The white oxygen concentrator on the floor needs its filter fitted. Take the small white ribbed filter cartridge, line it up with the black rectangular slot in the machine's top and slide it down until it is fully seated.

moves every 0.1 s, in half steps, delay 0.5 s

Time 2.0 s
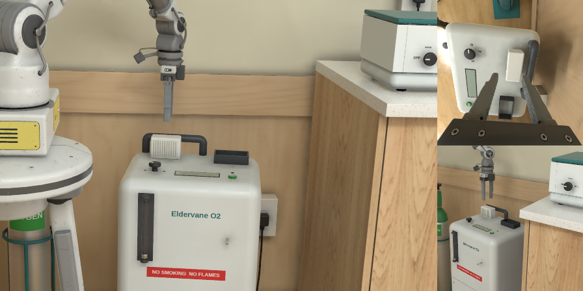C514 R470607731500600499503501600046e439487673

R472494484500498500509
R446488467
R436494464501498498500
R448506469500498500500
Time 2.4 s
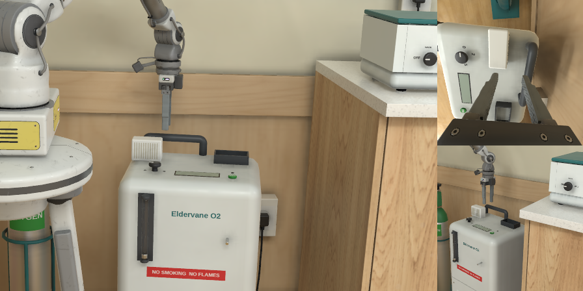C514 R469612733500600499503501600046e439492676

R469510481
hold
hold
R500500500
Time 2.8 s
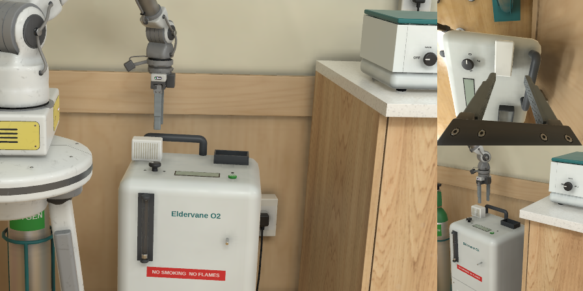C514 R462610729500600500502500600055e436488675

hold
R500506500
R500518500
R499530502
R499536502
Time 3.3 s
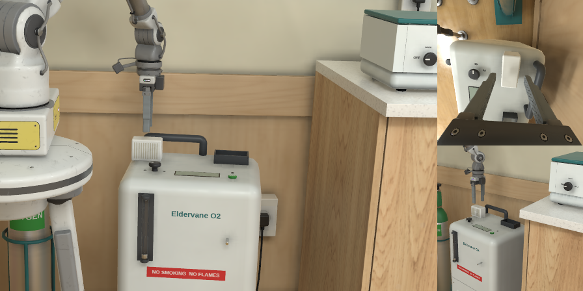C514 R457612726500600500501500600055e433485674

R500536500
R501536498
R500532500
R500526500
R500516500
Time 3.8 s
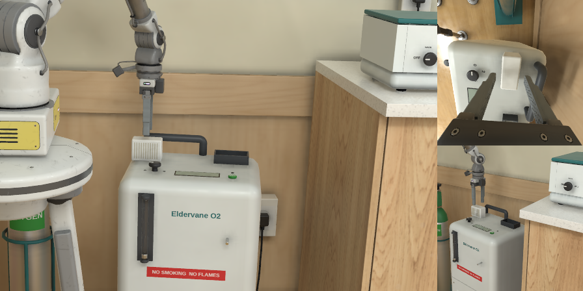C514 R457615726500600500501500600055e433487675

R500508500
hold
hold
R500500500500500500496
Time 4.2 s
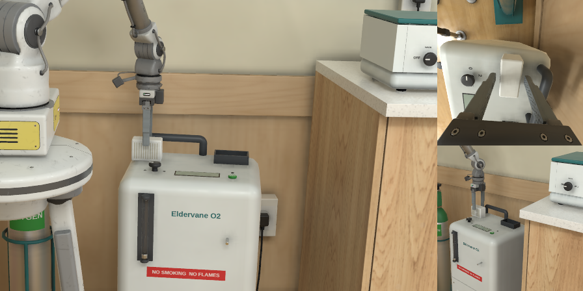C514 R457622726500600499501501600055e434491677

hold
hold
R500500500500500500496
hold
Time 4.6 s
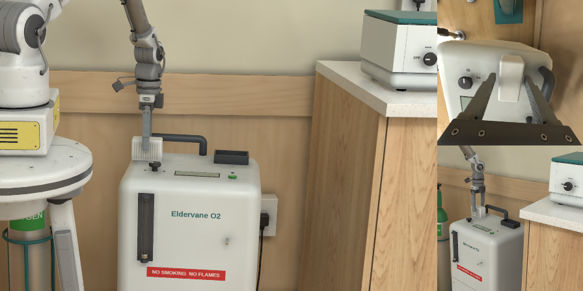C514 R457624726500600500501500600055e435493678

R500500500500500500496
hold
R500500500500500500496
hold
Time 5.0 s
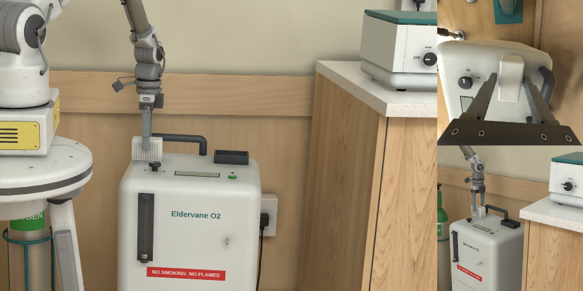C514 R457624726500600500501500600047e435493678

R500500500500500500496
hold
hold
R502496501
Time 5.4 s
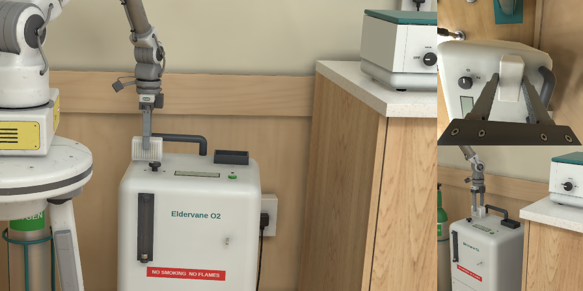C514 R457624726500600500501500600040e435493678

R510482501
R524466502500500500506
R556460503
R585464505
R605474506500502500500
R610482507
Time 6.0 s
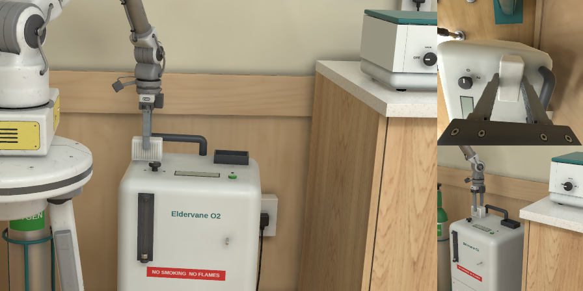C514 R457624726500600500501500600039e435493678

R610490507
R611494506501502498500
R610498504
R608498506
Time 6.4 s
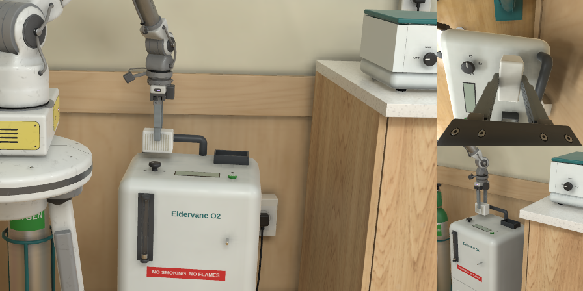C514 R467617726500600500501500600039e439491675

R600500506
R587502506
R564504505
R544504504
